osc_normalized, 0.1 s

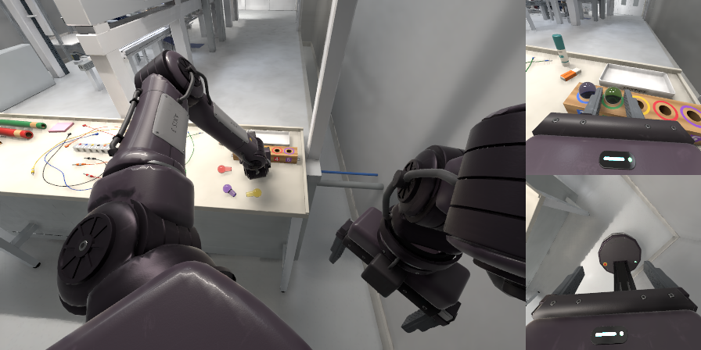R 303 54 242, 0 0 -100, 0 -100 0, 110. L 529 631 54, 55 77 -32, 81 -58 -1, 38. Camera 107 66 584, 46 55 -70, 77 -64 0

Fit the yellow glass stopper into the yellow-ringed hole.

[0.000, 0.000, 0.000, 0.000, 0.000, 0.000, -1.00, -0.010, -0.015, 0.044, 0.000, 0.000, 0.000, 0.30]
